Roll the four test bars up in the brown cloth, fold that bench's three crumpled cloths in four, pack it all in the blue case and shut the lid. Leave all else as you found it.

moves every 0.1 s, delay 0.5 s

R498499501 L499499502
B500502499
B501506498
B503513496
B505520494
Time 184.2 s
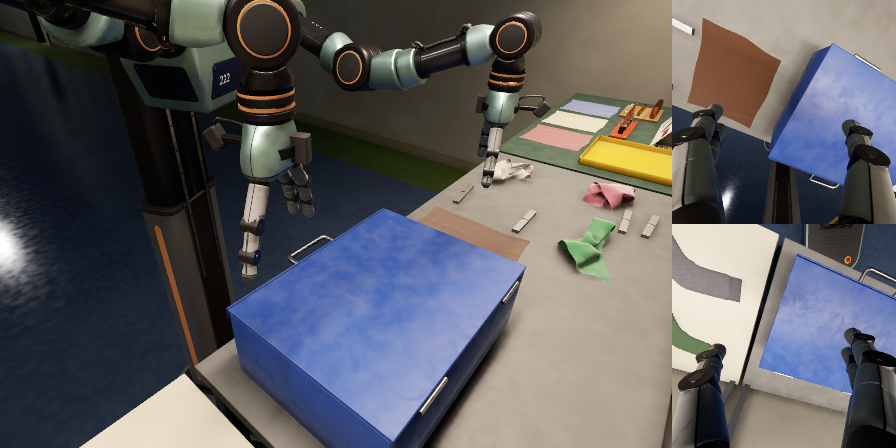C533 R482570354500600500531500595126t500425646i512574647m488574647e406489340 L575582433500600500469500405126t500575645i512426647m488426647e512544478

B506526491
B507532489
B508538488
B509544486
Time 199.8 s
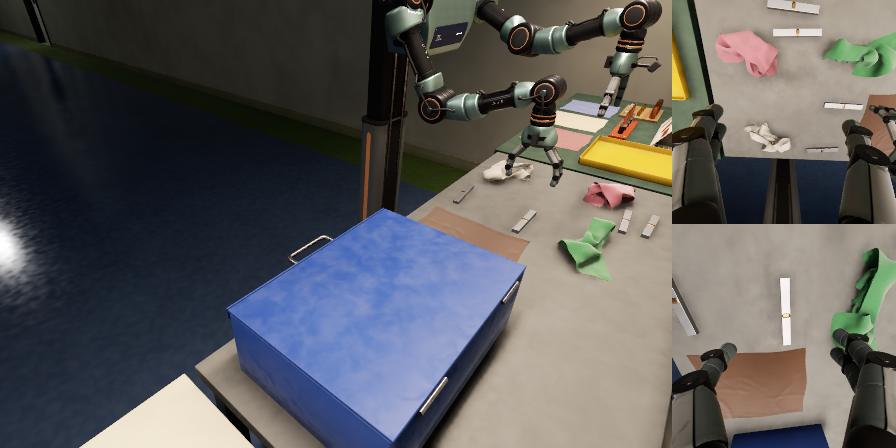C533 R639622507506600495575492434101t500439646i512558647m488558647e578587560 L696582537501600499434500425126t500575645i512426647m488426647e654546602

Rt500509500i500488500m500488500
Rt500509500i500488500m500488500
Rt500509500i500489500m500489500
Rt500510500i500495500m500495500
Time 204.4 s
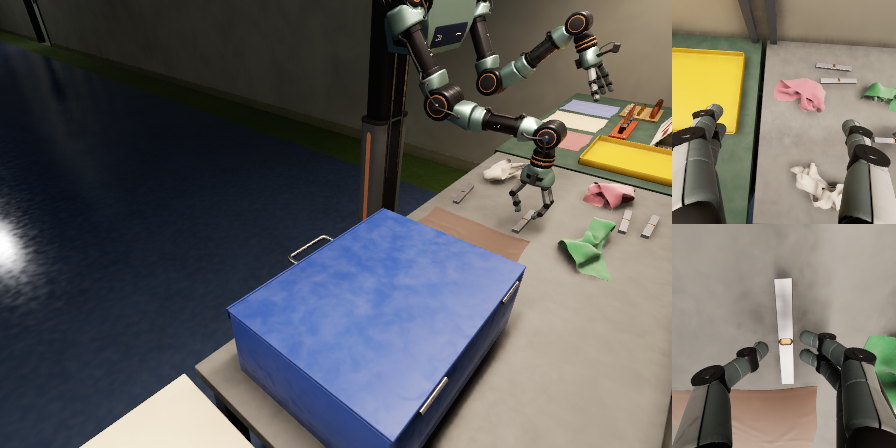C533 R643653506500600500575500434034t500474646i512525647m488525647e581584556 L717583582541584464434500425126t500575645i512426647m488426647e647587640

R499504501
hold
hold
hold
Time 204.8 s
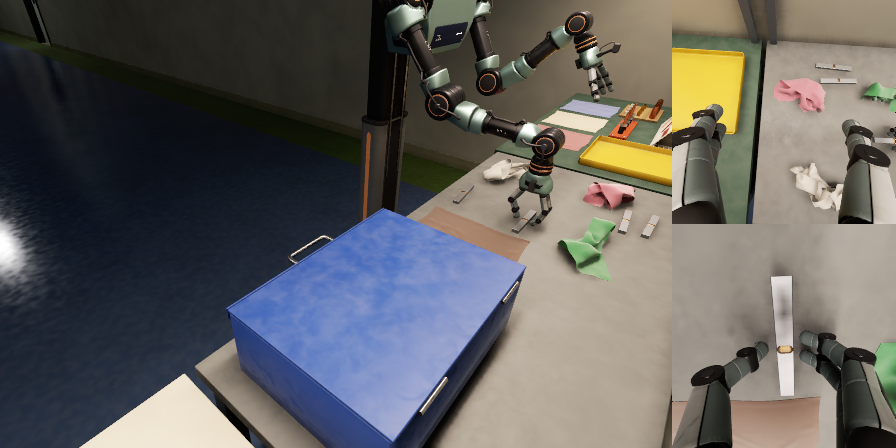C533 R643656506500600500575500434034t500474646i512525647m488525647e582583555 L717583582541584464434500425126t500575645i512426647m488426647e647587640

R499500501t500504500i500496500m500496500
R498499501t500505500
Ri500495500m500495500
R499499501t500505500i500495500m500495500
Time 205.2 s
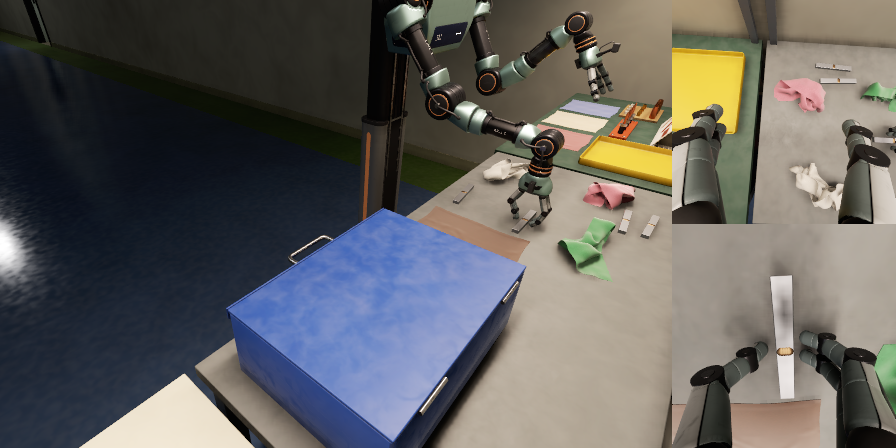C533 R643657506500600500575500433034t500473645i512525646m488525646e582583555 L717583582541584464434500425126t500575645i512426647m488426647e647587640

Rt500505500i500496500m500496500
Rt500505500i500496500m500495500
Rt500505500i500495500m500495500
Rt500505500i500501500m500501500
Rt500504499i500497499m500497499
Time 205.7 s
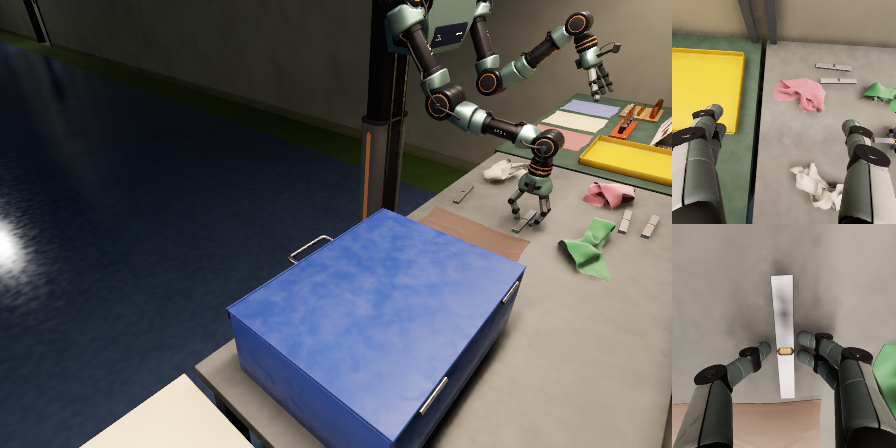C533 R643657506500600500575500433026t500478645i512521646m488521646e582583555 L717583582541584464434500425126t500575645i512426647m488426647e647587640

Rt500514494i500489496m500489496
R499498501t500522489i500480492m500480492
R499492500t500524487i500479491m500479491
R499486500t500524487i500479491m500478491
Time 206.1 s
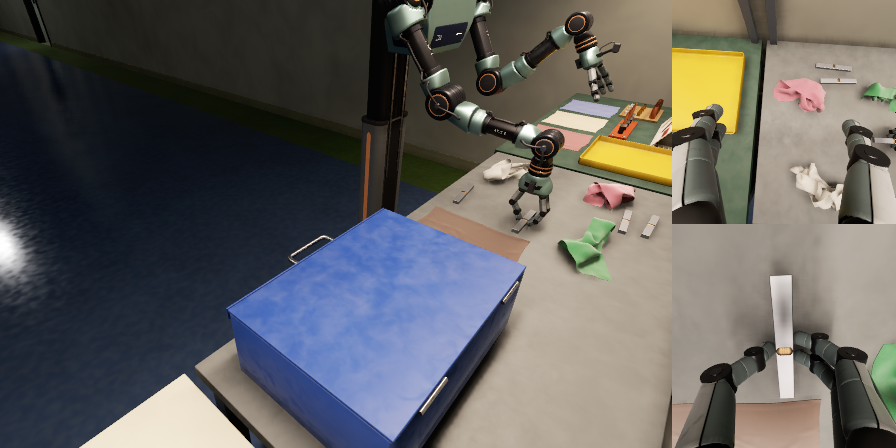C533 R643657506500600500575500433018t500483646i512518647m488518647e582583555 L717583582541584464434500425126t500575645i512426647m488426647e647587640

R496483497m500479491
R489484493
R480487484
R472492478
R467496474
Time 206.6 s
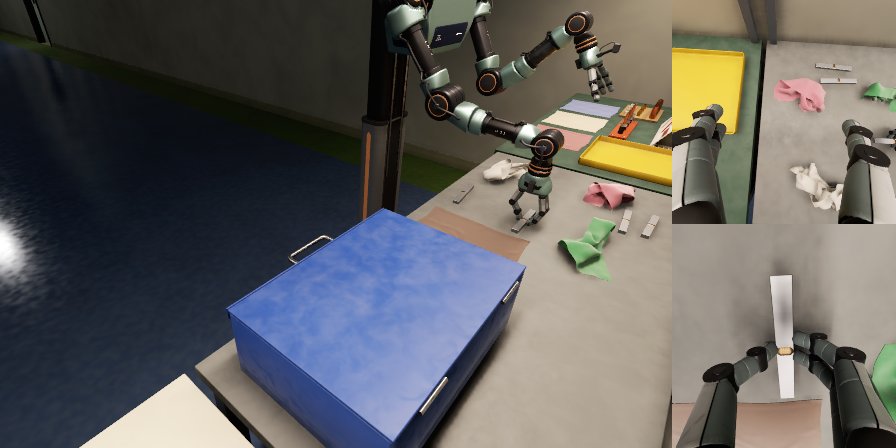C533 R643655506500600500575500434014t500485645i512516646m488516646e581584556 L717583582541584464434500425126t500575645i512426647m488426647e647587640

R465496473
R464495472
R465496473
R465495473
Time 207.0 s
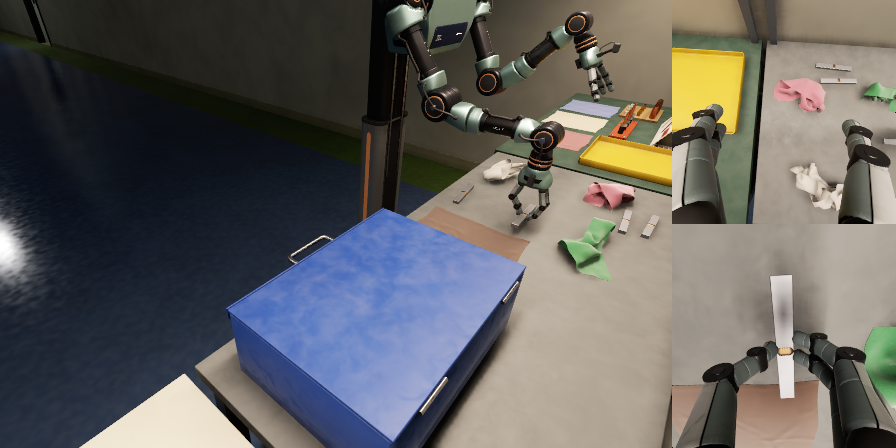C533 R637650501500600500575500434014t500485645i512516646m488516646e576585553 L717583582541584464434499425126t500575645i512426647m488426647e647587640

R465496473
R467497475500499500500
R469499476
R475502481
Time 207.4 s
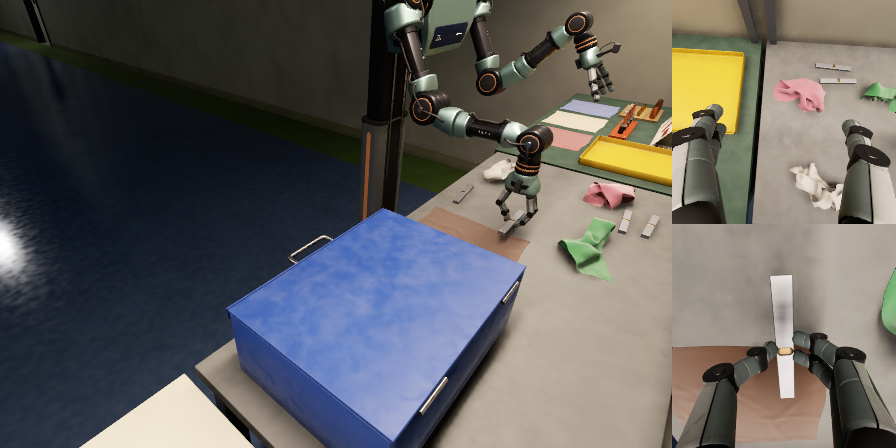C533 R623649490500600500575500434014t500485645i512516646m488516646e565586545 L717583582541584464434500425126t500575645i512426647m488426647e647587640

R480505486
R485506490
R489507493
R494507497
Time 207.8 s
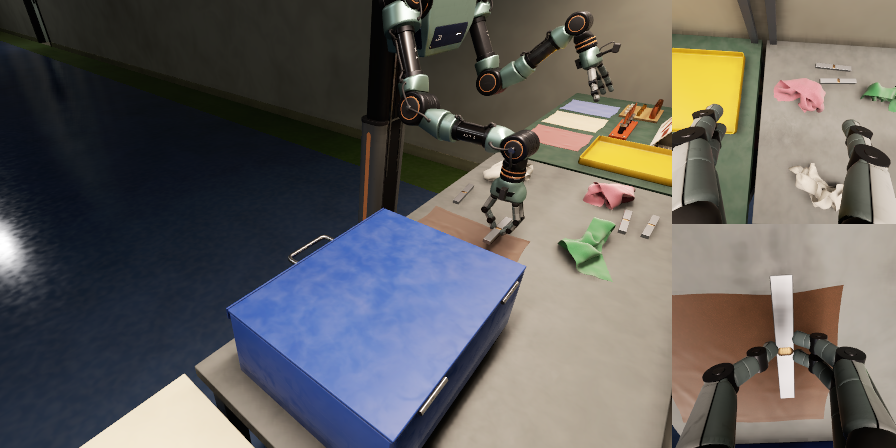C533 R609649478500600500575500434014t500485645i512516646m488516646e556583538 L717583582541584464434500425126t500575645i512426647m488426647e647587640

R498507500
R500506501
R500505501
R500502501
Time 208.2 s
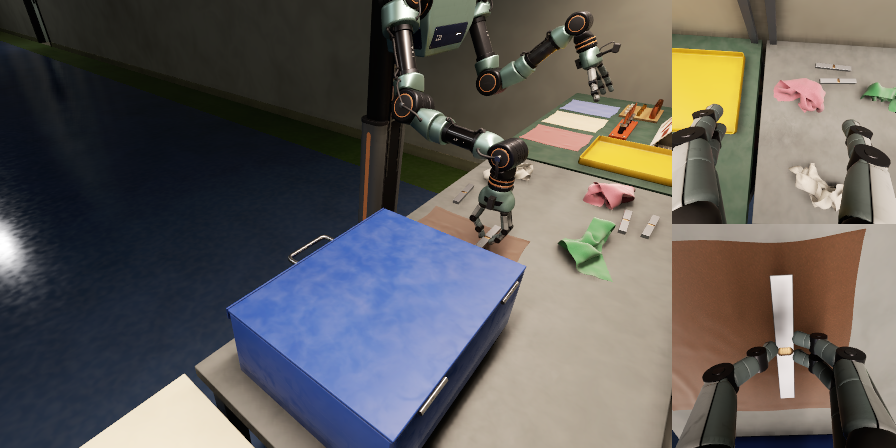C533 R602652472500600501575500434014t500485645i512516646m488516646e554582535 L717583582541584464434500425126t500575645i512426647m488426647e647587640

R500500502
hold
hold
Rt500518492i500484494m500484494
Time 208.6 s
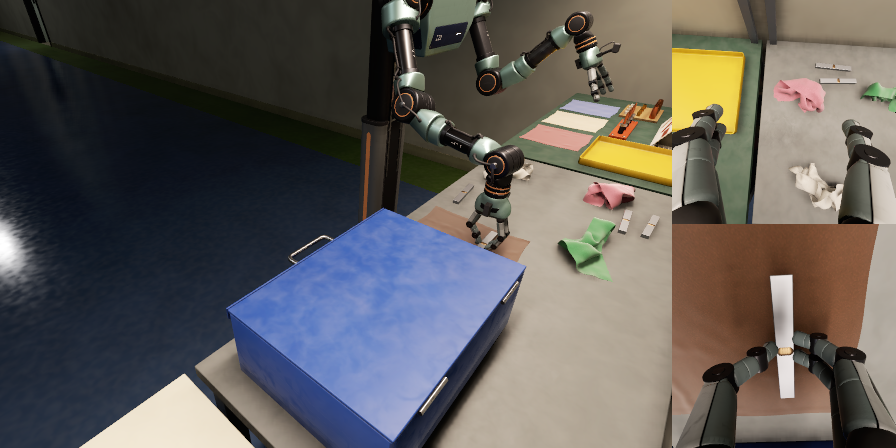C533 R601656471500600500575500434014t500485645i512516646m488516646e555581534 L717583582541584464434500425126t500575645i512426647m488426647e647587640

R499497501t500506497i500494498m500494498
R499495501t500499500i500501500m500501500
R500494501t500498500i500502500m500502500
R500491502t500498500i500504500m500503500
R499489503t500497500i500504500m500504500
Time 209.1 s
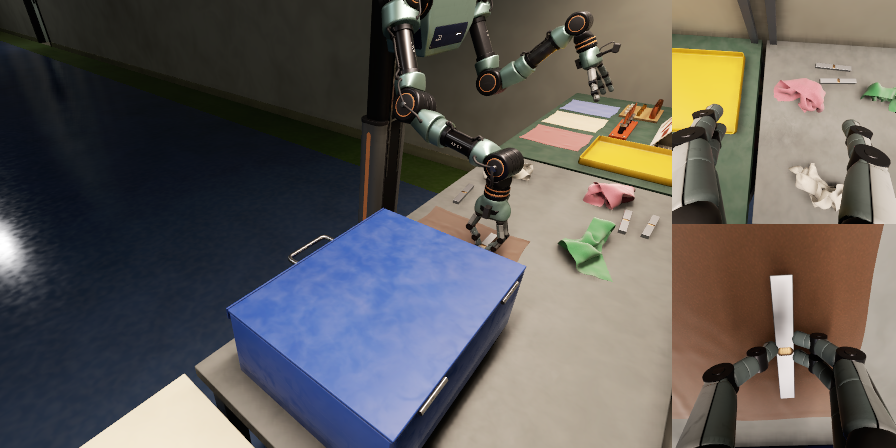C533 R601657471500600500575500434014t500485645i512517646m488516646e555582535 L717583582541584464434500425126t500575645i512426647m488426647e647587640

R499487505t500491500i500507500m500507500
R499484508
R498482515
R498481521m500502500
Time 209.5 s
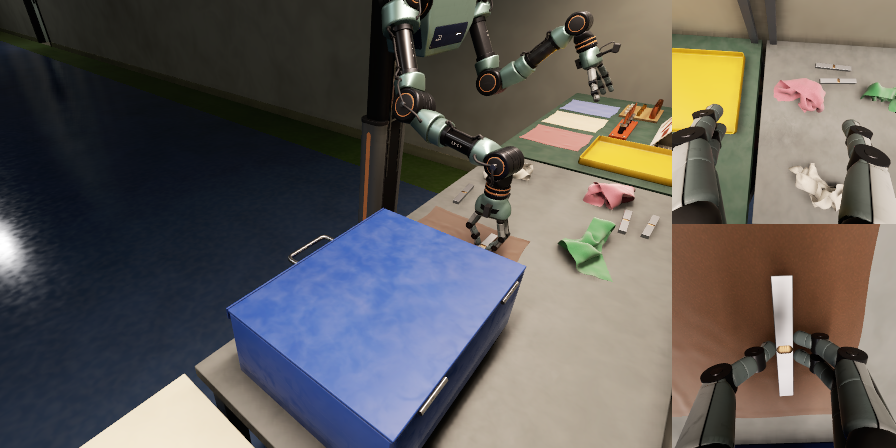C533 R601655471500600500575500434019t500482645i512519647m488518647e554582535 L717583582541584464434500425126t500575645i512426647m488426647e647587640

R498488516t500499500 L499499502
R499494507
hold
hold
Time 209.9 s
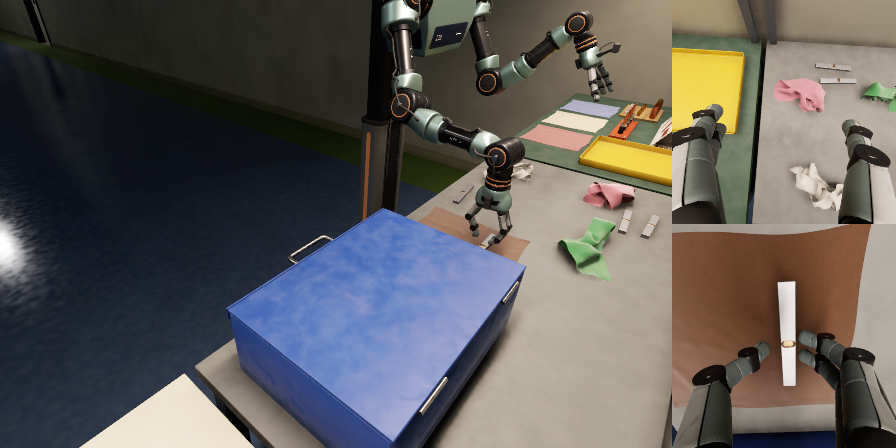C533 R600649474500600500575500434034t500474645i512525647m488525647e550583536 L717583581541584464434500425126t500575645i512426647m488426647e647587640

hold
hold
B500505500
B500517500
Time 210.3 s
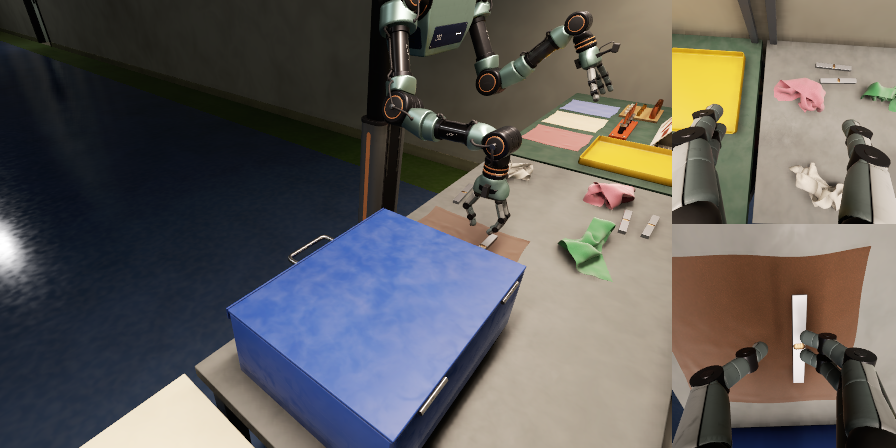C533 R600646478500600500575500434035t500473645i512526647m488525647e548585538 L717583582541584464434500425126t500575645i512426647m488426647e647587640

B500530500
B500537499
B500533500
B500519500
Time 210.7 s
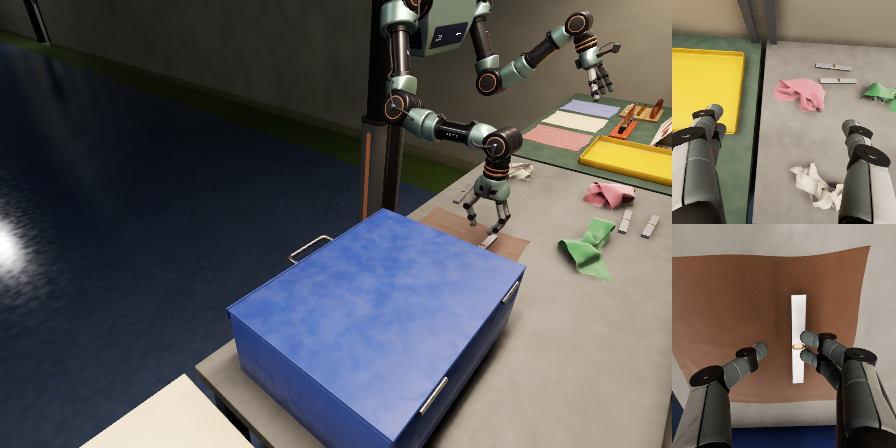C533 R600646478500600500575500434035t500473645i512526647m488526647e548585539 L717583582541584464434500425126t500575645i512426647m488426647e647587641

hold
hold
L492496492501500499500
hold
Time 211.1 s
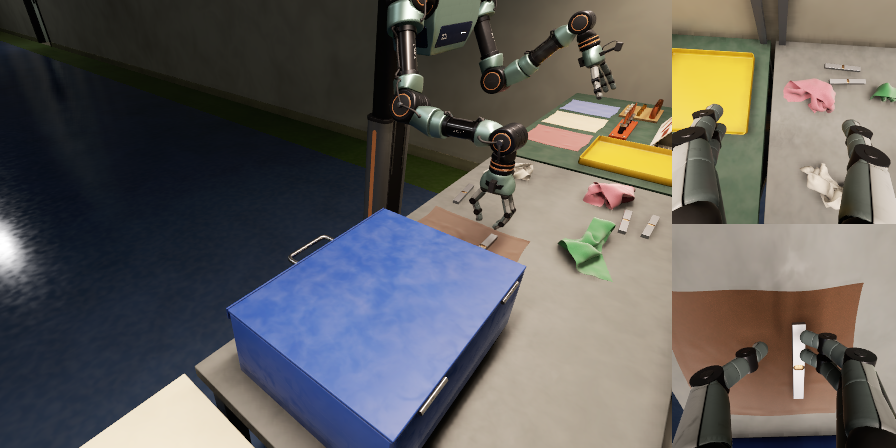C533 R610645489500600500575500434035t500473645i512526647m488526647e557585549 L727584593540584464434499425126t500575645i512426647m488426647e657587651

hold
L504501507
hold
R498500500
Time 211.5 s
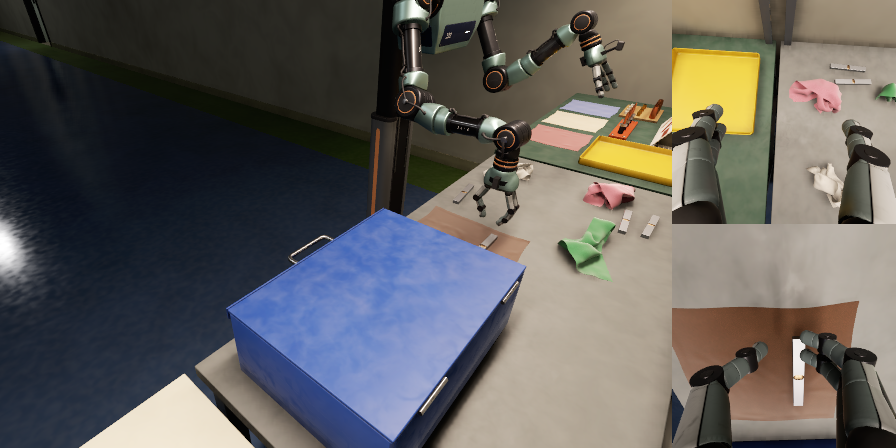C533 R609646488500600501575500434035t500473645i512526647m488526647e557585549 L725583592541584464434500425126t500575645i512426647m488426647e657587651

hold
hold
R499499519500499500500
R499499537
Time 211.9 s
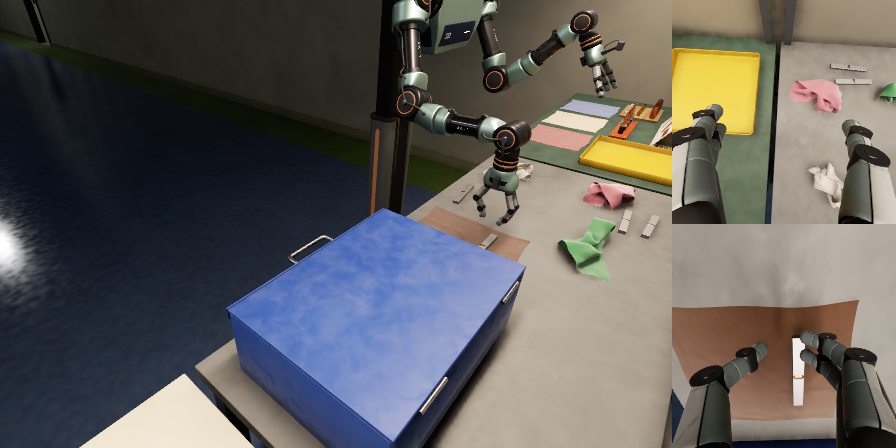C533 R611645490500600500575500434035t500473645i512526647m488526647e558585550 L727583594541584464434500425126t500575645i512426647m488426647e657587651

R498499546500498500500
R497499544500498500500
R497500543500498500500
R497501543500498500500
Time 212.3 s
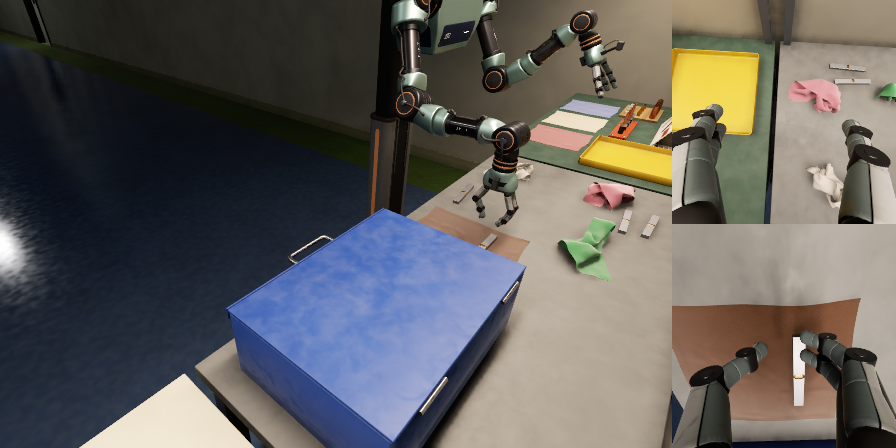C533 R610646491500600500576500434035t500473645i512526647m488526647e556586551 L726583592541584464434500425126t500575645i512426647m488426647e657587651

R498501542500498500500
R498500542500498500500
R498500544501498500500
R497500543
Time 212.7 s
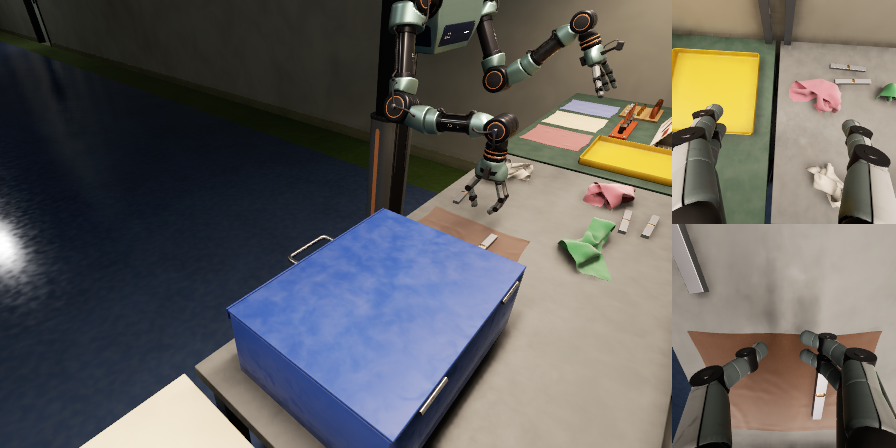C533 R609646510500600500577500437035t500473645i512526647m488526647e550592564 L726583593541584464434500425126t500575645i512426647m488426647e657587651

R497501542500498500500
R498502539
R499504535500498501500
R501507529
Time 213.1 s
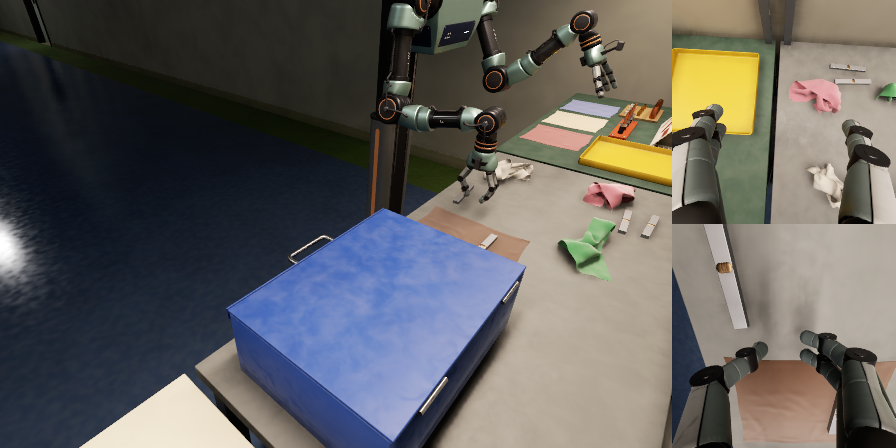C533 R608646527501600500579499439035t500473645i512526647m488526647e546595578 L727583593541584464434500425126t500575645i512426647m488426647e657587651

R502509522
R503510518500499500500
R502506511
R500502505
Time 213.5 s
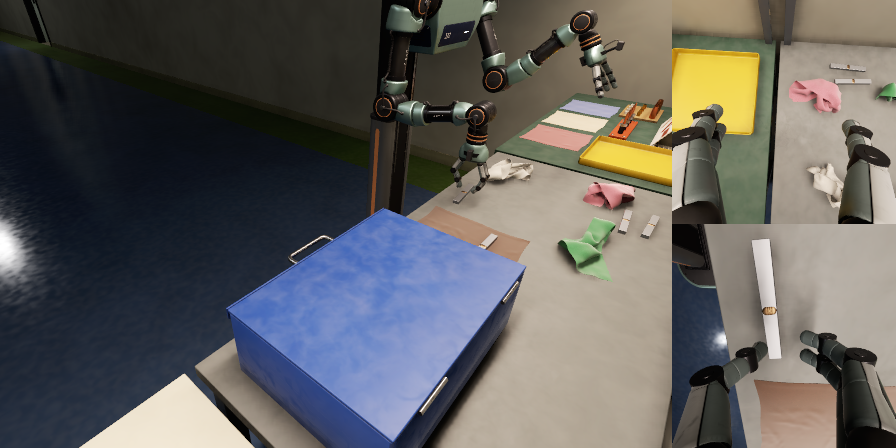C533 R607648544500600500581500441035t500473645i512526647m488526647e547597596 L726583593541584464434500425126t500575645i512426647m488426647e657587651

hold
hold
hold
hold
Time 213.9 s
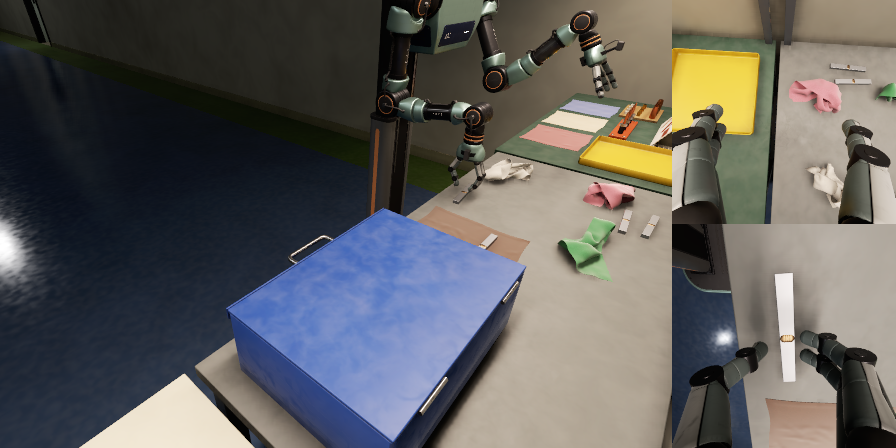C533 R608651551500600500581500442035t500473645i512526647m488526647e550596605 L727583593541584464434500425126t500575645i512426647m488426647e657587651

R501504499
R502509498
R501510498
R500508499
R500507500
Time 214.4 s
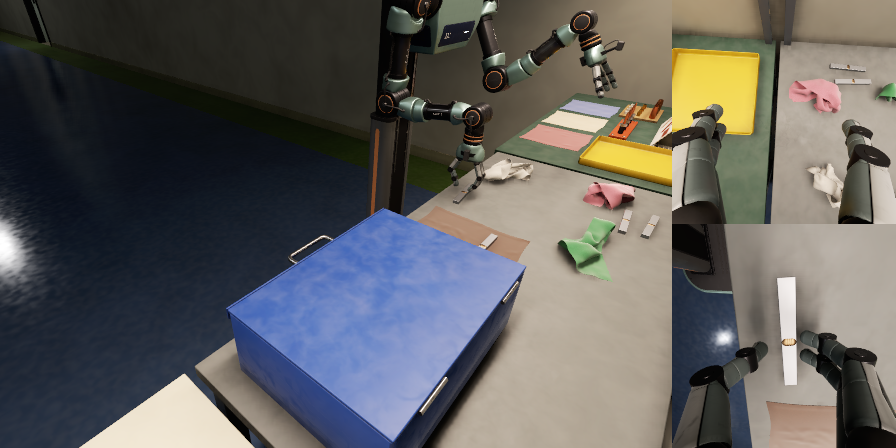C533 R608651551500600500581500442035t500473645i512526647m488526647e549596605 L727583593541584464434500425126t500575645i512426647m488426647e657587651

R500505501
R500503501
hold
hold
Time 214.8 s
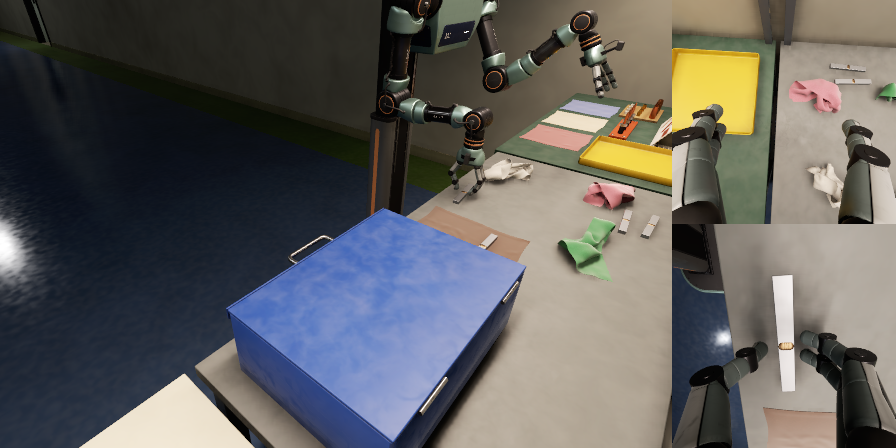C533 R609655550500600500581500442035t500473645i512526647m488526647e550596604 L727583593541584464434500425126t500575645i512426647m488426647e657587651

Rt500503500i500496500m500496500
Rt500504500i500495500m500495500
hold
Rt500504500i500495500m500495500
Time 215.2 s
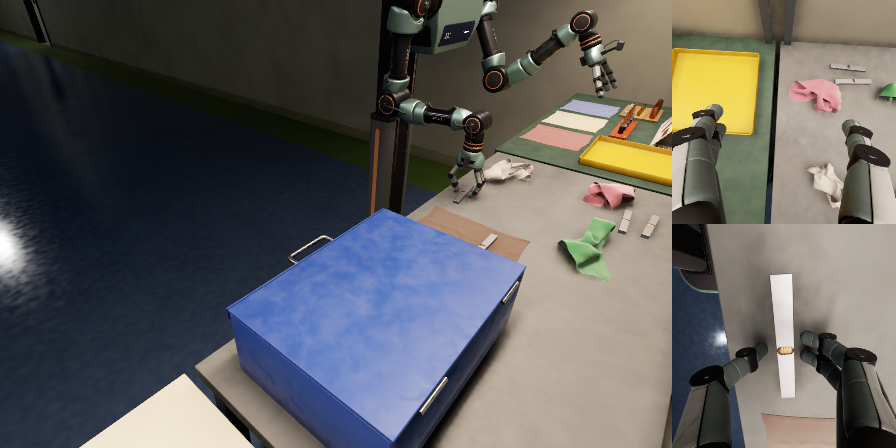C533 R609657550500600500581500442035t500473645i512525646m488525647e550596604 L727583593541584464434500425126t500575645i512426647m488426647e657587651

Rt500504500i500495500m500495500
Rt500504500m500495500
Rt500504500i500495500m500495500
Rt500504500i500501500m500501500
Rt500504500i500501500m500501500
Rt500504499i500496499m500495499
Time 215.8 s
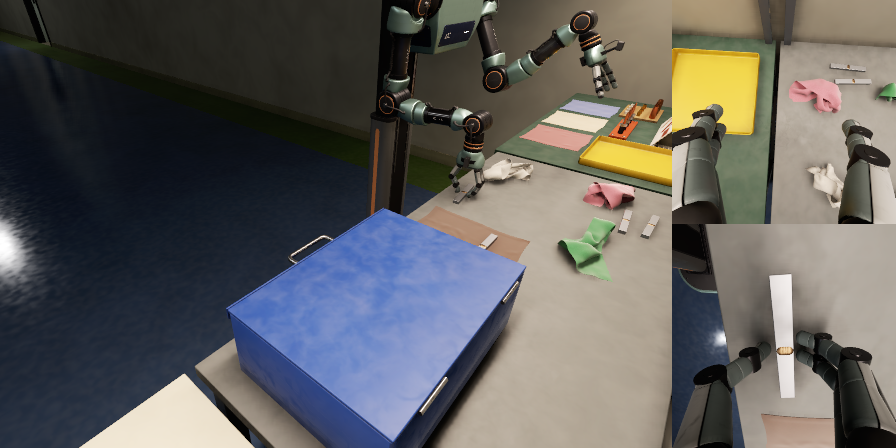C533 R609657550500600500581500442025t500478645i512520646m488520647e550596604 L727583593541584464434500425126t500575645i512426647m488426647e657587651

Rt500513494i500487495m500486495
Rt500521489i500479492m500479492
R499499500t500523488i500479491m500479491
Rt500523488m500479491
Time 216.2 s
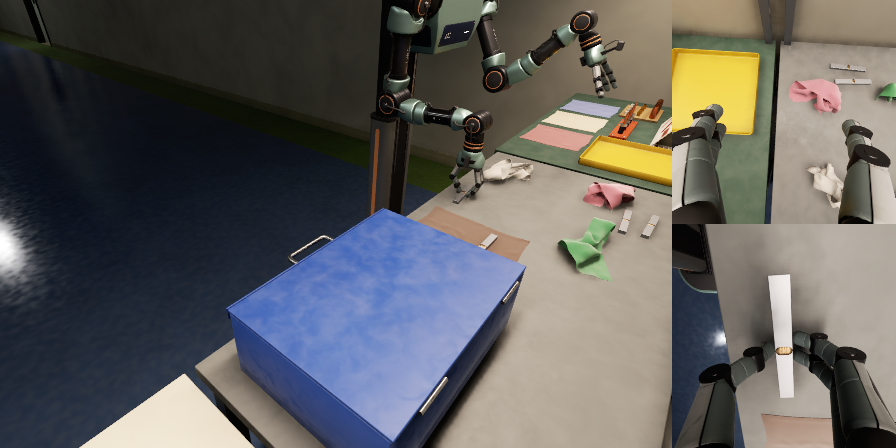C533 R609657550500600500581500442018t500482645i512518647m488518647e550596604 L727583593541584464434500425126t500575645i512426647m488426647e657587651

hold
hold
hold
hold
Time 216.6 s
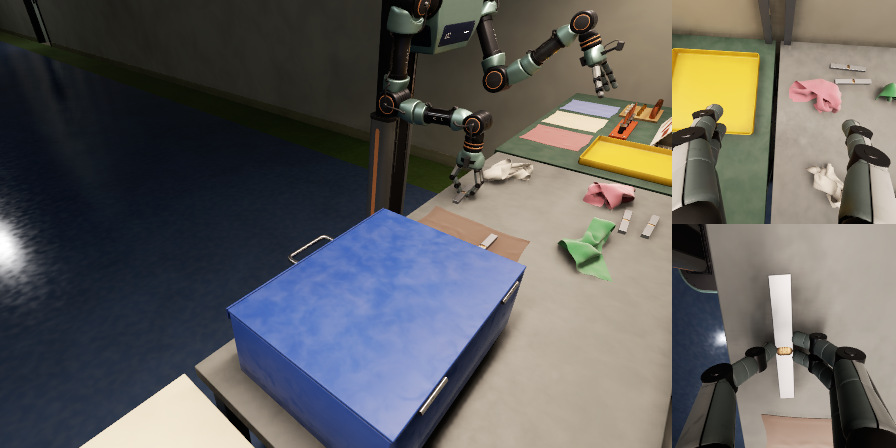C533 R609657550500600500581500442014t500484645i512516646m488516646e550596604 L727583593541584464434500425126t500575645i512426647m488426647e657587651

R499492500
R499486498
R499483494500500499500
R498484488
R495489477499501498500
R493493467498502497500
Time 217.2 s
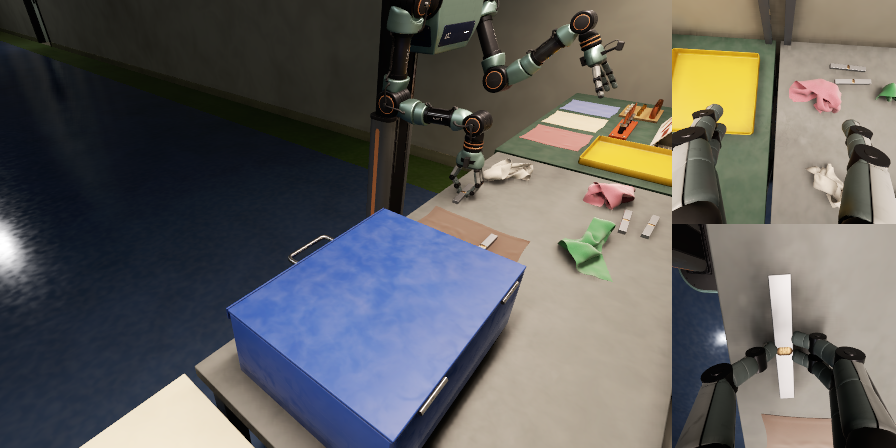C533 R609656550500600500581500442014t500484644i512516646m488516646e550596604 L727583593541584464434500425126t500575645i512426647m488426647e657587651

R491496460497502496500
R491496458497502496500
R491496458497502496500
R492496457497502496500
